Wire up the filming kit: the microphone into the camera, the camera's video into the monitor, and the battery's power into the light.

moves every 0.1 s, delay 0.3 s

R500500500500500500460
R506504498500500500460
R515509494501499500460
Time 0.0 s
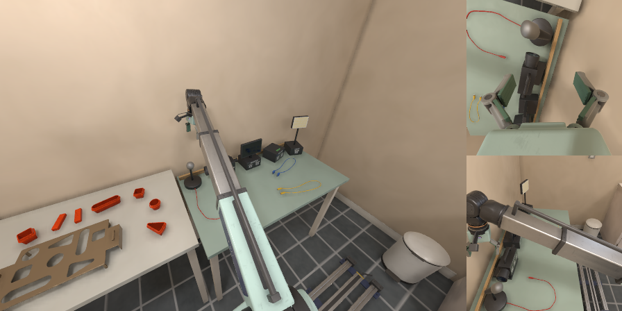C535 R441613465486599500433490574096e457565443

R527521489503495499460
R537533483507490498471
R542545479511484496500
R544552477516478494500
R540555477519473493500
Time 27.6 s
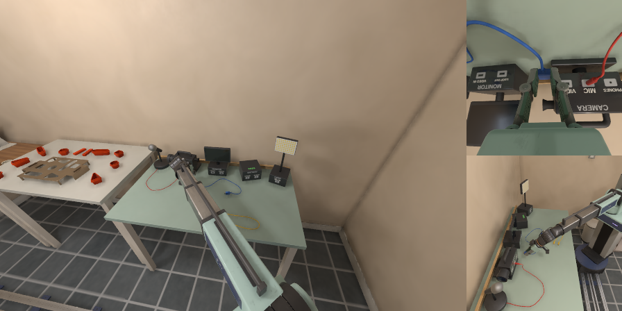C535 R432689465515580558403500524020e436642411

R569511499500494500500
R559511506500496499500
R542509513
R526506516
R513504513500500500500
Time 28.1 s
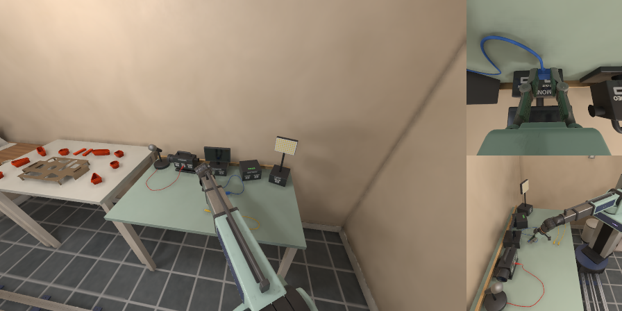C535 R465694458509580560401499516020e469646401

hold
hold
hold
R500500505
R500500511
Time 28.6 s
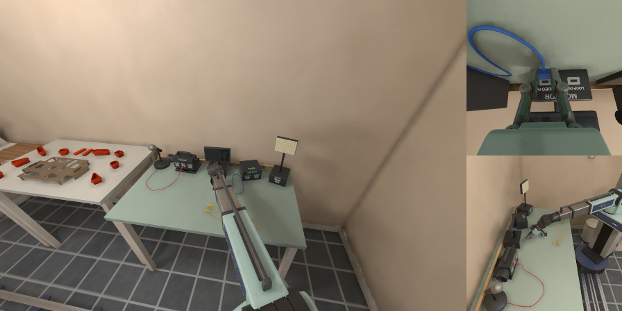C535 R477696463508580560401500514020e479648405

R501500516
R501500517
R501499514
R501499511
R501500508
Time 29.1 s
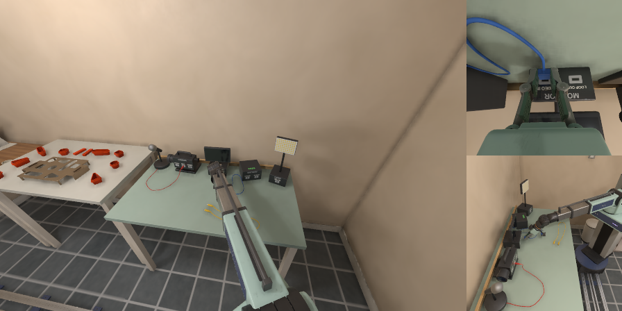C535 R477696467508580560401500514020e480648409

R501501509
R501501510
R501501511
R501501511
R501501507
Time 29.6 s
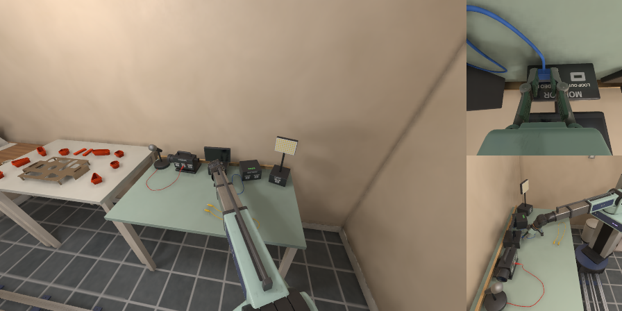C535 R478696471508580559401500514020e480648413

hold
hold
R500501501
R500501497
R500501496
hold
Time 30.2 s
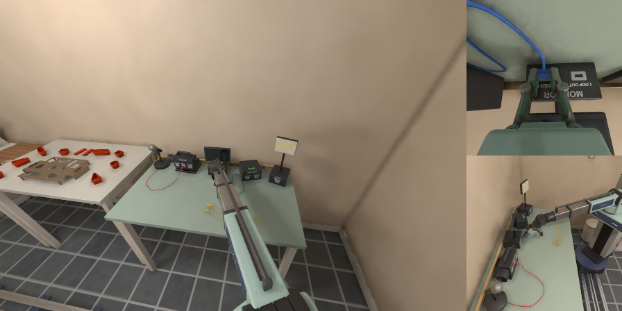C535 R478696472508581559401500514020e480648415

hold
R500500500500500500500
hold
hold
hold
R500500500500500500514
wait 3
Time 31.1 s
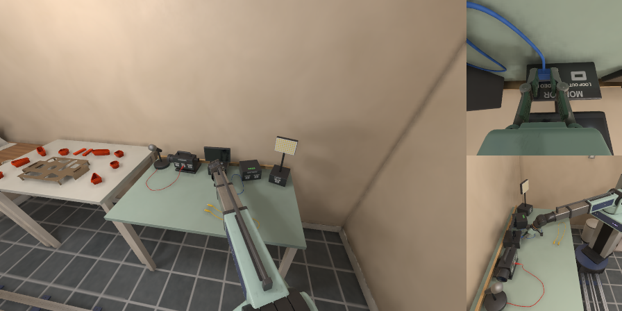C535 R478696472508579560401500514020e480648413

hold
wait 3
R499492490499500500500
R499483480499498500500
R500473470500489500500
R503470467501479500500
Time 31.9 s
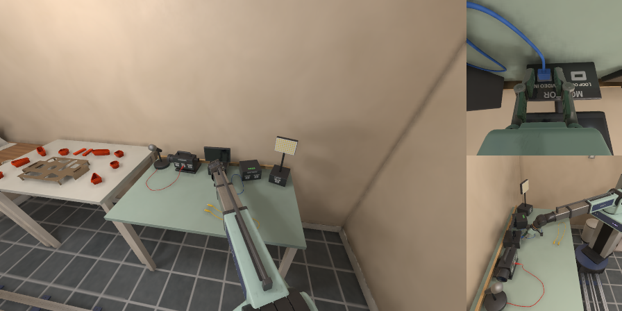C535 R478696472508579560401500514034e480648413

R506473469501470501500
R509477473501465502494
R510482477501463502500
R511484480502462502500
R512487481502462502500
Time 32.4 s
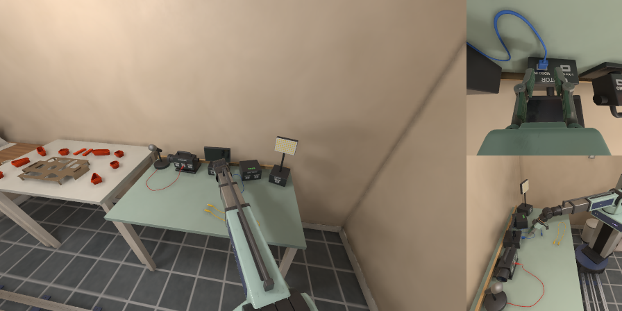C535 R479685459492579560401499487034e487639401

R514490482502462502500
R515493483501462502500
R516495484501462501500
R517498485501462501500
R519501484502462502500
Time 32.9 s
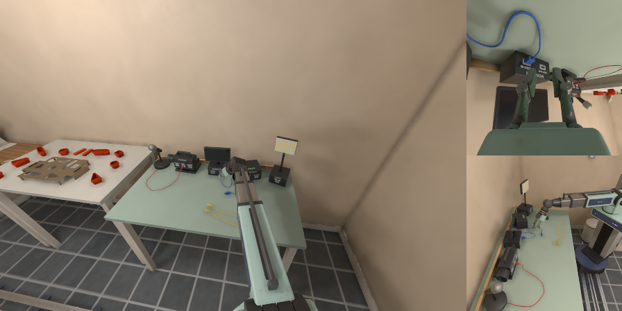C535 R484679449457577547424498435028e508634397

R520506484501462502500
R520511483501462502500
R519518483501464501500
R519524482501467501500
R515526483500476501500
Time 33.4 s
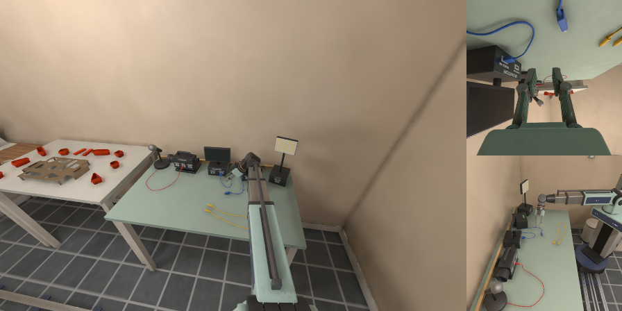C535 R492679442436575517473499404028e525635406

R510525485500485500500
R505517490
R502508495
hold
hold
